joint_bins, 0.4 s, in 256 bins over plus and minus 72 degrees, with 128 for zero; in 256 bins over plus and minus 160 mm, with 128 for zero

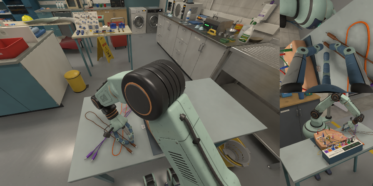R joints -34 32 96 -4 88 4, 264 197 34, -59 -39 -71, 58 40 -71, 20, tips 0 -18 147, 16 9 147, -15 9 146. Torso joints 186. Base. Head -13 46. Camera 56 192 587, 68 -16 -72, -22 -97 0

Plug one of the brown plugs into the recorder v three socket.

129 128 133 128 122 128 36 128 128 128 128 128 128 128 128 128 128 128 128 128 128 128
